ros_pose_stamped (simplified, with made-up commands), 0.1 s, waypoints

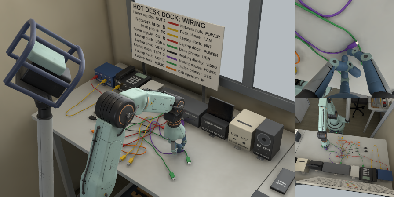R 452 5 25, 1 -2 -100, -1 -100 2, 19, tips 0 28 102, 12 8 148, -9 5 146. Base. Camera -501 -759 1179, 59 56 -58, 65 -76 -7
pose: {position: {x: 0.4524, y: 0.0048, z: 0.0248}, orientation: {x: 1.000, y: -0.005, z: 0.003, w: 0.010}}
gripper: {position: 0.0194}
thumb: {thumb_x: 0.0000, thumb_y: 0.0284, thumb_z: 0.1023}
index: {index_x: 0.0123, index_y: 0.0078, index_z: 0.1483}
middle: {middle_x: -0.0089, middle_y: 0.0050, middle_z: 0.1465}
base: {forward: 0.0000, left: 0.0000, turn_left: 0.000}

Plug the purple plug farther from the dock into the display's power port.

pose: {position: {x: 0.4561, y: 0.0034, z: 0.0342}, orientation: {x: 0.996, y: 0.092, z: 0.004, w: 0.010}}
gripper: {position: 0.0252}
thumb: {thumb_x: 0.0000, thumb_y: 0.0283, thumb_z: 0.1007}
index: {index_x: 0.0177, index_y: 0.0121, index_z: 0.1509}
middle: {middle_x: -0.0084, middle_y: 0.0049, middle_z: 0.1463}
base: {forward: 0.0000, left: -0.0003, turn_left: 0.000}
